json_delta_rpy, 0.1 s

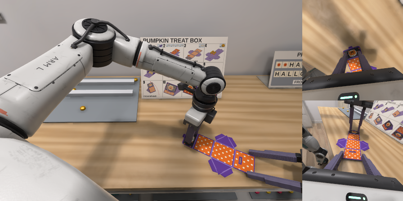R 491 -148 18, 0 85 -53, 100 0 0, 75. L 487 66 25, 0 0 -100, 99 -15 0, 42. Base. Head 31 43. Camera 141 43 498, 63 38 -68, 52 -86 0

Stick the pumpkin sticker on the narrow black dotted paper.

{"right": {"grip": 0.55}, "left": {"grip": 0.02}}
